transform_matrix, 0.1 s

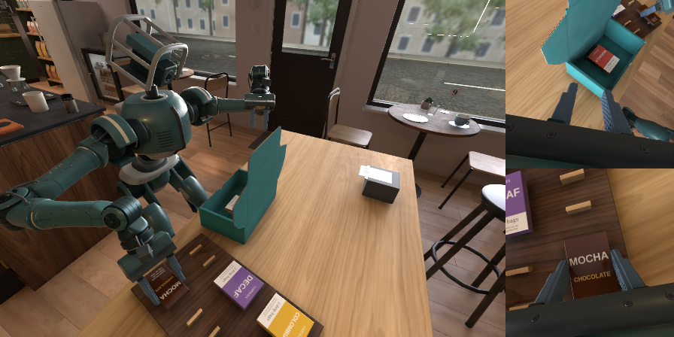R 520 -437 39, 52 -6 -85, -14 -99 -1, 59. L 455 103 233, 36 -59 -73, -86 -52 -1, 35. Base. Camera 830 -595 593, -41 72 -57, 86 51 3
right matrix: 0.843 -0.142 0.518 0.520 -0.129 -0.990 -0.062 -0.437 0.522 -0.015 -0.853 0.039; gripper: 0.059
left matrix: 0.371 -0.857 0.358 0.455 -0.624 -0.515 -0.588 0.103 0.688 -0.005 -0.726 0.233; gripper: 0.035
base: 0.000 0.000 0.000

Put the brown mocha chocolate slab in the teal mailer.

right matrix: 0.843 -0.142 0.519 0.520 -0.129 -0.990 -0.062 -0.433 0.523 -0.015 -0.852 0.063; gripper: 0.054
left matrix: 0.371 -0.857 0.358 0.455 -0.624 -0.515 -0.588 0.103 0.688 -0.005 -0.725 0.233
